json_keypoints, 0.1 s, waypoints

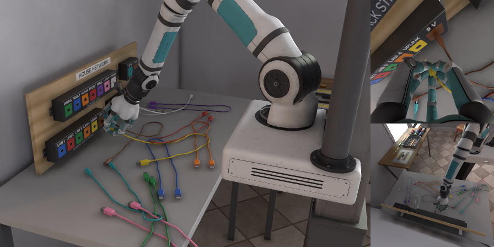R 667 -204 67, 54 -1 -84, -84 0 -54, 17, tips 0 -18 145, 12 -5 146, 10 12 144, -10 12 145, -13 -5 146. Base. Camera -10 988 707, 29 -86 -41, -94 -33 3
{"arm": {"points": [601.9, -202.8, 167.7, 682.4, -203.8, 76.8, 651.1, -203.7, 56.7], "thumb": [0.0, -18.4, 144.6], "index": [12.0, -4.7, 146.3], "middle": [9.7, 11.9, 144.1], "ring": [-10.4, 12.4, 144.9], "little": [-13.0, -4.6, 146.0]}, "base": [0.0, 0.0, 0.000]}

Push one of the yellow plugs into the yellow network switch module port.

{"arm": {"points": [613.1, -203.4, 165.8, 694.5, -204.2, 75.6, 662.2, -204.3, 54.6], "thumb": [0.0, 9.7, 122.7], "index": [-25.9, 7.1, 109.4], "middle": [-11.3, -17.9, 114.2], "ring": [13.3, -17.4, 113.0], "little": [25.7, 8.3, 108.2]}}
